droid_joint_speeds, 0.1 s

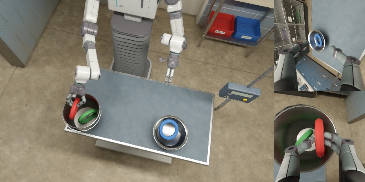R joints 62 -2 -34 48 6 -78 112, 813 -174 246, 54 -17 -83, 1 -98 21, 21, tips 0 -19 144, 12 20 146, -12 20 146. L joints 21 24 -5 130 22 -106 20, 545 346 324, 64 0 -77, -77 -1 -64, 54, tips 0 37 146, 12 -34 147, -12 -35 146. Torso joints 403. Camera 1160 231 1445, -40 -4 -91, -22 97 5

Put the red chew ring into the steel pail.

[-0.05, -0.04, -0.04, -0.25, -0.03, 0.25, 0.05, 0.95, 0.000, 0.000, 0.000, 0.000, 0.000, 0.000, 0.000, 0.000, 0.000, 0.00, 0.00, 0.00, 0.00, 0.00, 0.00, 0.00, 0.57, 0.000, 0.000, 0.000, 0.000, 0.000, 0.000, 0.000, 0.000, 0.000, 0.000]
